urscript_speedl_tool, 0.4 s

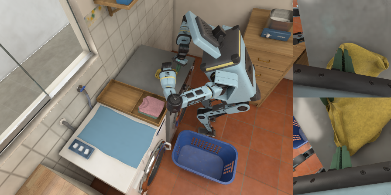R 159 1139 1065, -19 96 -21, -75 0 66, 3. L 82 1138 967, 11 97 24, -91 0 42, 3. Base. Camera 2023, -8 82 57, 100 10 0

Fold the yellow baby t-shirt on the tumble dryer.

speedl(in_tool([0.009, 0.023, -0.076, 0.05, 0.06, -0.22]), a=5) # right
rq_move(251) # right
speedl(in_tool([-0.027, 0.003, -0.070, -0.02, -0.07, 0.00]), a=5) # left
rq_move(248) # left
set_base([0.000, 0.000, 0.000])
